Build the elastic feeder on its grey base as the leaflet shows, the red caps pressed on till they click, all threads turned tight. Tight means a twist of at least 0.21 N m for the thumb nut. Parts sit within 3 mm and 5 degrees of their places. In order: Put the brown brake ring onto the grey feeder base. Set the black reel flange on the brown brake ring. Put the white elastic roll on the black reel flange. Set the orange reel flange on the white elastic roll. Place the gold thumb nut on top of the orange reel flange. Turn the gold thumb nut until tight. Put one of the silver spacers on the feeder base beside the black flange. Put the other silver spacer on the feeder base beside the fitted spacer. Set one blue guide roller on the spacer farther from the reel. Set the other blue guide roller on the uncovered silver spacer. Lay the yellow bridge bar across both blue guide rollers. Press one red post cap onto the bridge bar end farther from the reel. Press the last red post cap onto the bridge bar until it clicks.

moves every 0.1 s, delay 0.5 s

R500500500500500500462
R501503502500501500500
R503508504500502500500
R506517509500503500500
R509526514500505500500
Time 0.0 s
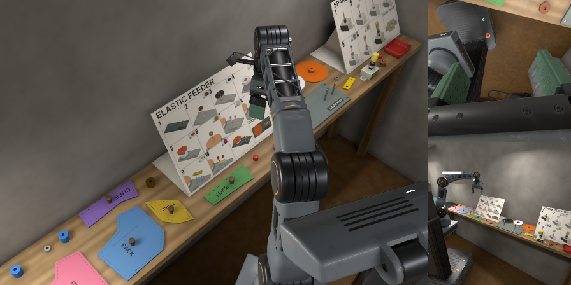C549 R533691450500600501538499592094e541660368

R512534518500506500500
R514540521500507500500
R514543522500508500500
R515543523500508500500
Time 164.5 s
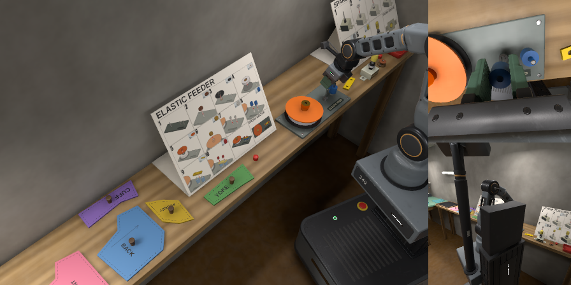C549 R604755546476594525571500570027e652659475

R500508500
R500512500
R500514500
R500514500
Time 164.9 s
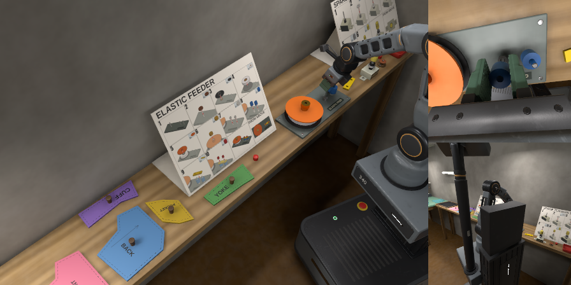C549 R604758546476594525571500570027e651660476

R500514500
R500511500
R500508500
R500505500
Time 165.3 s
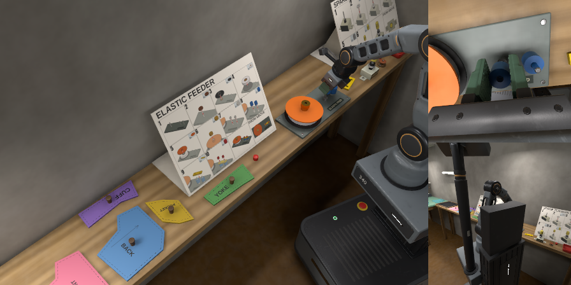C549 R604763546476594525571500570027e649660479

hold
R500501500
hold
hold
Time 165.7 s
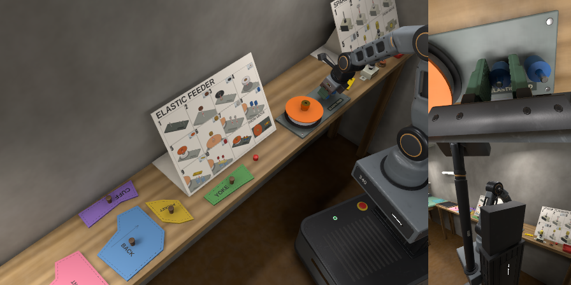C549 R604768546476594525571500570027e647662482

R500500500500500500510
R500500500500500500509
hold
hold
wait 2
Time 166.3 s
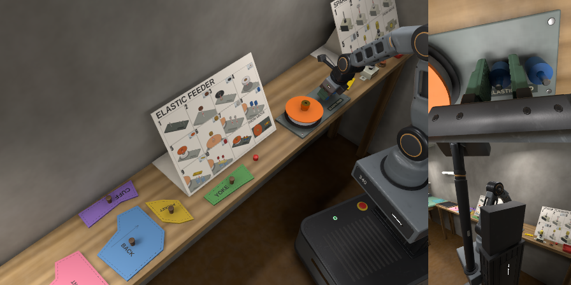C549 R604768546476594525571500570027e647662483

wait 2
R500493500
R500485500
R500475500
R502469501499499499540
R507471505498498498540
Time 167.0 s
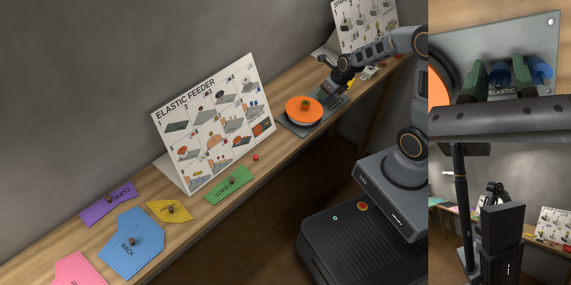C549 R604768546476594525571500570036e647662483

R513479510497498497540
R521489518496496495540
R529497525494493492540
R535503530492492491540
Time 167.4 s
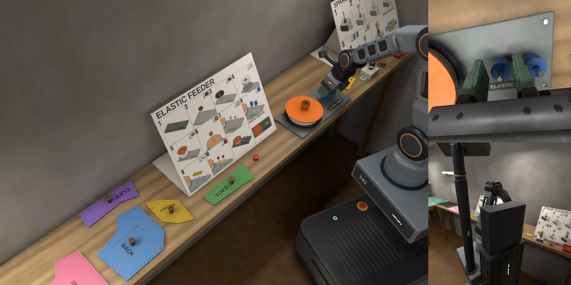C549 R604760546476594525571500571036e651660477

R537508532492492490500
R536516531493492490500
R534523527493493491500
R527528520495494493500
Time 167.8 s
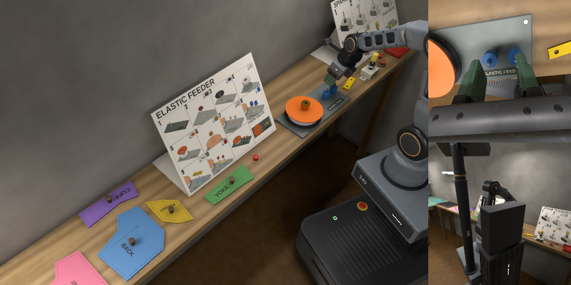C549 R612752552481596518567499574052e652660479

R519530513497496495500
R510526506
R504518502499499499500
R501509500
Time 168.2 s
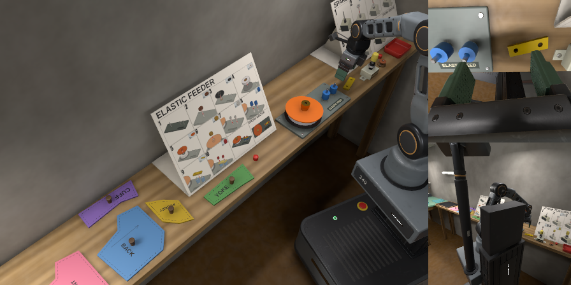C549 R629759567495600503556500583087e651666495

hold
hold
hold
R500503500
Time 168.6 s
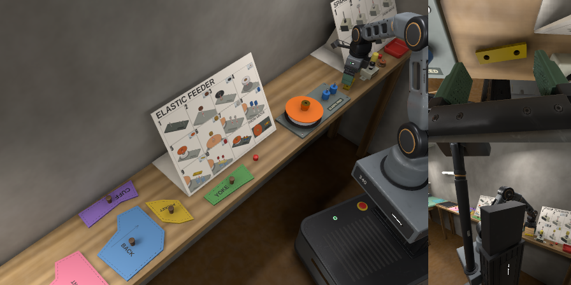C549 R635769570499600500553500585087e650671504

R500507500
R500509500
R500510500
R500509500501499500500
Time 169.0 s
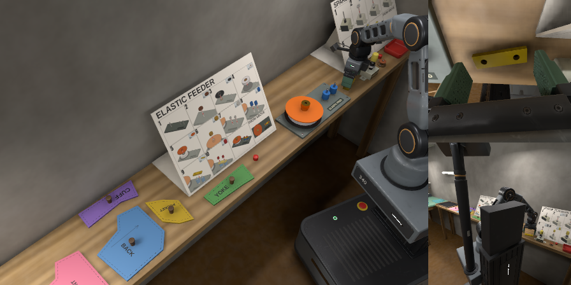C549 R635770570500600500553501585087e650671504

R500506500
R500504500500500500500
hold
R500501500
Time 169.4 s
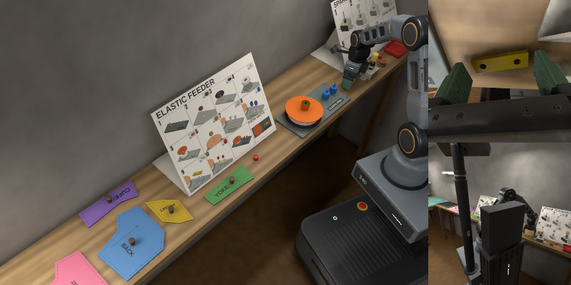C549 R635774570500600500553501585087e650672506

R500500500500500500460
R500500500500500500460
R500500500500500500460
hold
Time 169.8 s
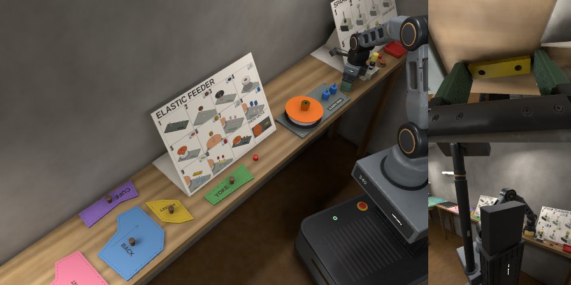C549 R635776571500600500552500585087e650673507

hold
R500500499500500500460
R500500499500500500490
R500500500500500500490
R500500500500500500490
hold
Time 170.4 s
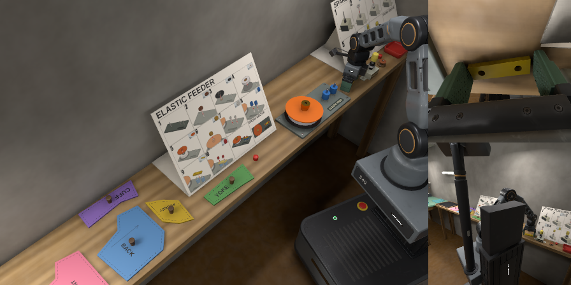C549 R635776571500600500552500585077e650673507

hold
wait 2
R499493500
R499486500
R497476499500501500500
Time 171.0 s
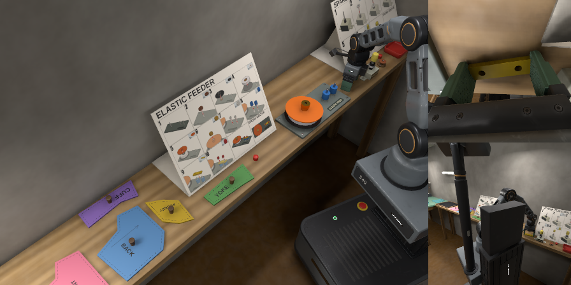C549 R635776570500600500552500585077e650673507

R494468496500502500500
R485465490500504500500
R476467484500506500500
R470472477500508500500
R467478472499509500500
